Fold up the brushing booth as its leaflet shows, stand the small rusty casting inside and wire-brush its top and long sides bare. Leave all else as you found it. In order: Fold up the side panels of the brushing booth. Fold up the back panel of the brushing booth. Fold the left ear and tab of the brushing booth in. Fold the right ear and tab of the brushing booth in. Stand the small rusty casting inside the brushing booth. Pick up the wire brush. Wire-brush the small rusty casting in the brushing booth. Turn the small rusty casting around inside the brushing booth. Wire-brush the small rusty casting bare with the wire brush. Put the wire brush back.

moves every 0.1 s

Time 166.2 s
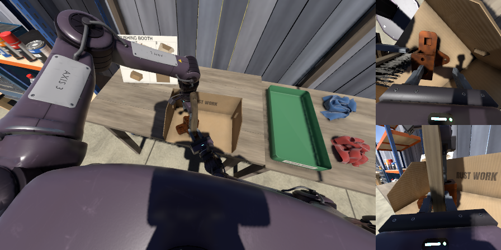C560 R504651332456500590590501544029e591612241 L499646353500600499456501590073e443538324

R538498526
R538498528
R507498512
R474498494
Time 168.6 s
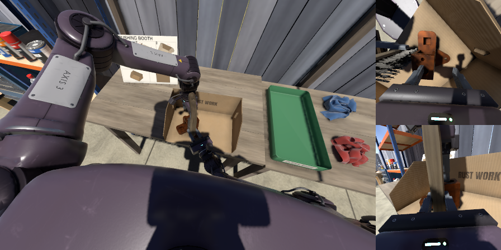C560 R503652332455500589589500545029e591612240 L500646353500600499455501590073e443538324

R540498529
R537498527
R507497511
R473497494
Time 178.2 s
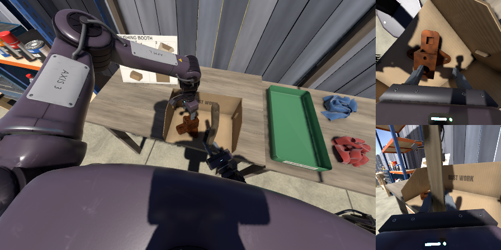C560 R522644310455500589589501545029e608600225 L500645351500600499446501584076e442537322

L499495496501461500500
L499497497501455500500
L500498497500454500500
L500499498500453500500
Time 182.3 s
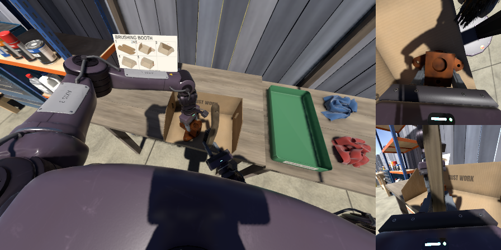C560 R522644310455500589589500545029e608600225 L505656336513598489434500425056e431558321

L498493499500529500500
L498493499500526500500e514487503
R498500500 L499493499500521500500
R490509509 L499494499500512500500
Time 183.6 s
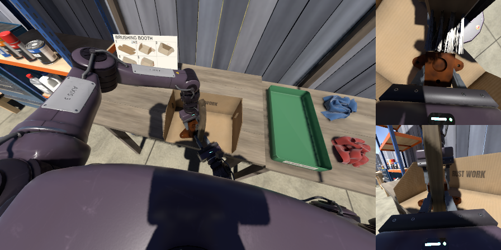C560 R512652322455500589589500545029e598609232 L505656337508598484411500455056e437555323

R505499504
R516499512
R510499511
R489500500
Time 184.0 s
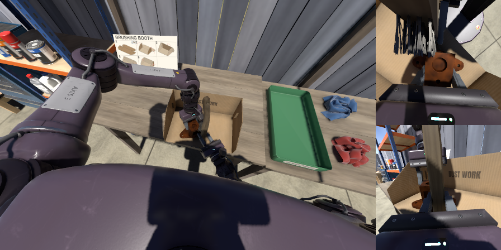C560 R516652326455500589589500545029e599607233 L504656337508598484411500455056e437555323

R472499493
R466498490
R478498495
R502498507
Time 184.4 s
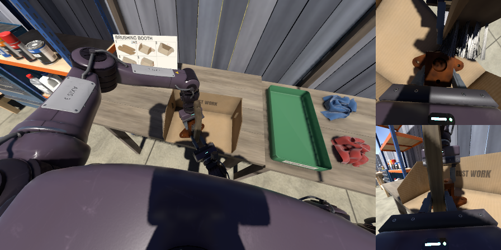C560 R507652322456499590590501544029e594611233 L504656337508598484410500456056e437555323

R520498516
R527498520
hold
R491498501
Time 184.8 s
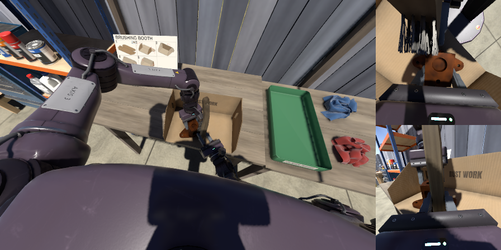C560 R516652326455499589589501545029e599608234 L504656337508598484411500455056e436555323

R474498493
R466498489
hold
R501498507
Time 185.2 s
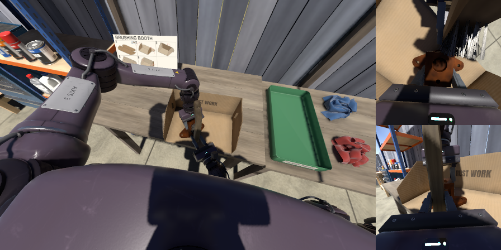C560 R507652322456500590590500544029e594611233 L504656337508598484410500455056e437555323

R519498516
R527498520
hold
R491497502
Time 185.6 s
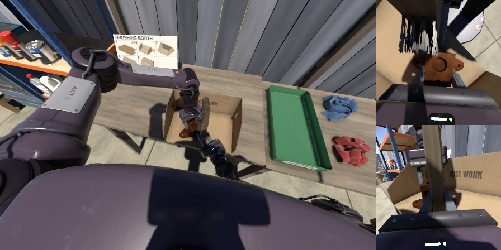C560 R516652326455500589589500545029e599608234 L504656338508598485411500455056e437555323

R474497493
R465497489
R478498495
R501498507
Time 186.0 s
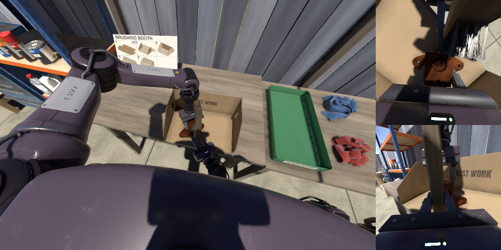C560 R507652322456500590590500544029e594611233 L504656338508598485411500455056e437555323

R519498516
R527498520
R515497514
R491497502
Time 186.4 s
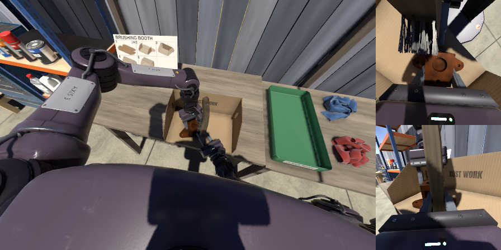C560 R515652327455500589589500545029e598608233 L504656338508599485411500455056e436555323

R474497493
R465497489
R478498495
R501498507
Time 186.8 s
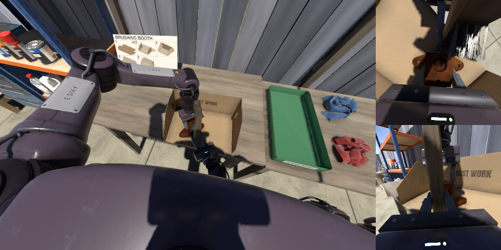C560 R507652322456500590590500544029e594611232 L504656338508599485411500455056e437555323

R519498516
R527497520
hold
R491498502
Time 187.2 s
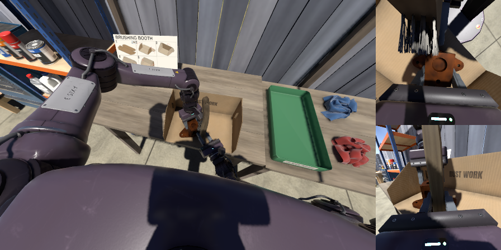C560 R515652327455500589589500545029e598608233 L504656338508599485411500455056e436555323

R474498493
R465497489
R478497496
R501497508
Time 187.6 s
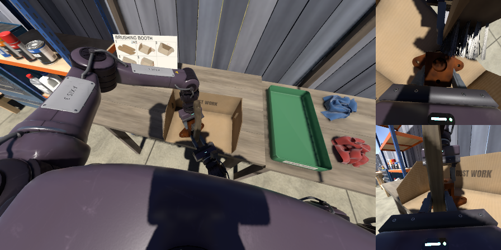C560 R507652322456500590590501544029e594611232 L504656338508599485411500455056e437555323

R519498516
R527498521
R515497514
R491497502
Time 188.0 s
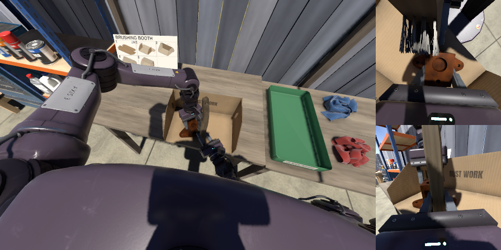C560 R515652327455500589589500545029e598608233 L504656338508599485411500455056e436555323

R474497493
R466497489
hold
R501497507
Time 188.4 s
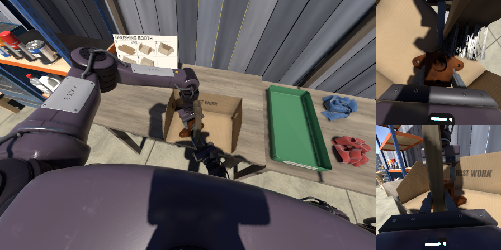C560 R507652323455500589589501545029e594612232 L504656338508599485411500455056e437555323

R519497516
R528497520
R515497514
R491497502
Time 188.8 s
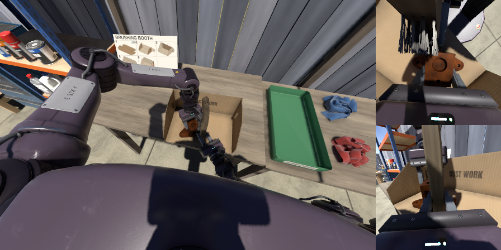C560 R515652327455500589589500545029e598608233 L504656338508599485411500455056e437555323

R474497493
R466497489
hold
R501497507
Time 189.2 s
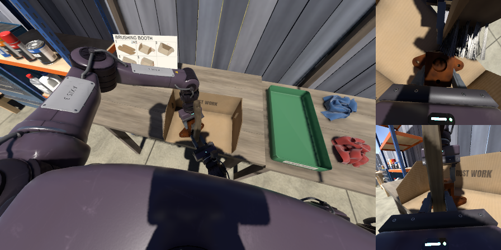C560 R507652323455500590590500545029e594612232 L504656338508599485411500455056e437555323

R519497516
R527497520
hold
R492497502
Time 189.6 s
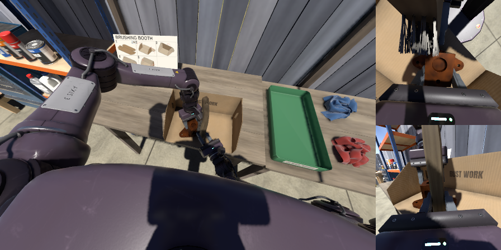C560 R515652327455500589589500545029e598608233 L504656338508599485411500455056e437554323

R474497493
R466498489
hold
R501497507
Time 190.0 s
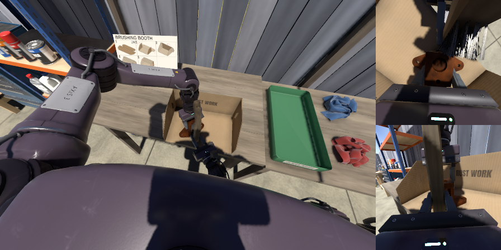C560 R507652323456500590590500544029e594612232 L504656338508599485411500455056e437554323

R519497516
R528497520
R515497514
R491497502
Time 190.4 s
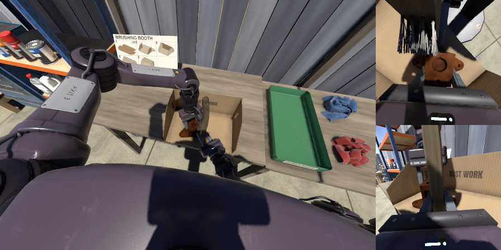C560 R515652327455500589589500545029e598608232 L504656338508599485411500455056e437555323

R474497493
R465497489
R478497495
R502497507
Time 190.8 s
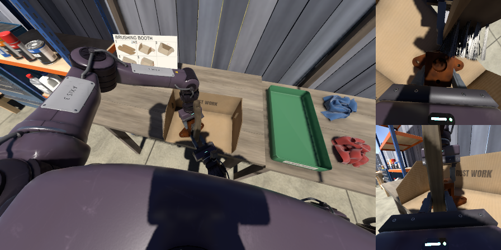C560 R507652323456500590590500544029e594612231 L504656338508599485411500455056e437554323

R519497516
R527497520
R515497514
R491497502
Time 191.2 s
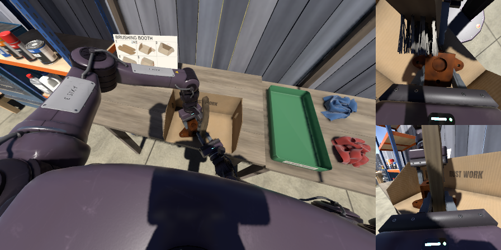C560 R515652327455500589589500545029e598608232 L504656338508599485411500455056e437554323

R474497493
R466497489
hold
R502497507
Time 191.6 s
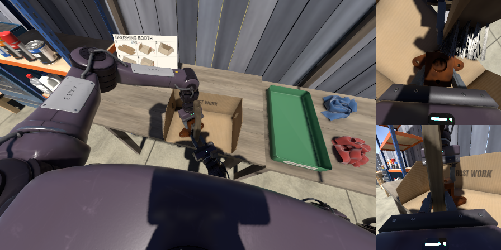C560 R507652323456500590590500544029e594612231 L504656338508599485411500455056e437554323

R513498513
hold
R501497507
hold
hold
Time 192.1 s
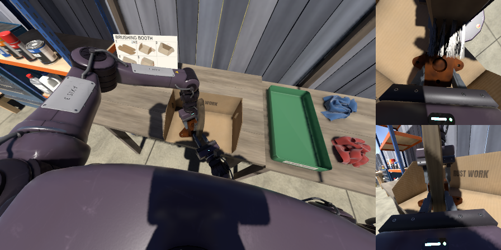C560 R511652325455500589589501545029e596610232 L504656338508599485411500455056e437554323

R506492492
R514487478
R518487464
R520485460
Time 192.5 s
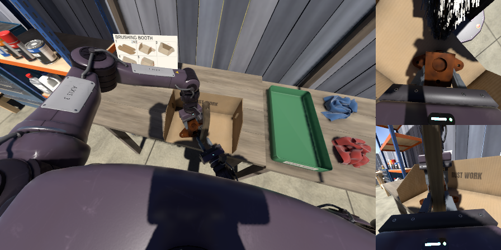C560 R516648316455501589589500545029e602606226 L504656337508599485411500455056e437554322

R519486462
R516488469 L502500493
R509493482 L502498494
R502497494 L501495495499498499500
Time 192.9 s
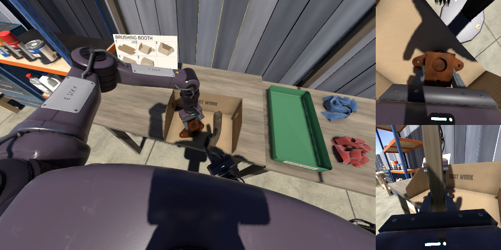C560 R522644303455500589589500545029e609599219 L504656337507599485411500455056e437554322

L501494496499489499500
L501493498499480499500
L501493499500474500500
L500493499500471500500
